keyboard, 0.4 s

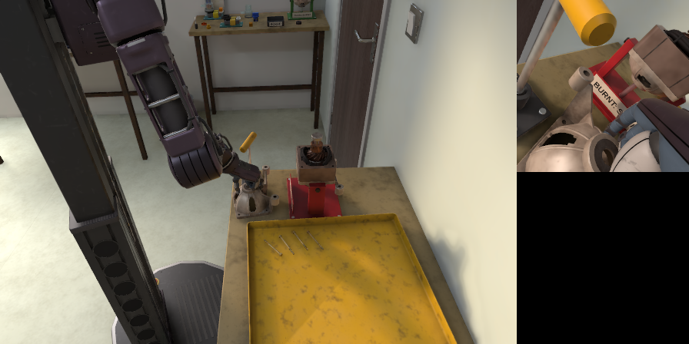R -57 708 804, 0 100 0, 99 0 16, 33, tips 13 7 104, 13 70 105, 6 37 54, -8 34 50, -18 33 45. Base. Camera 767, -3 62 78, 100 4 0

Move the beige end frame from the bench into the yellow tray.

> r7 x14 thumb 0 -4 2 index -1 4 1 middle 0 1 -1 ring 0 1 -1
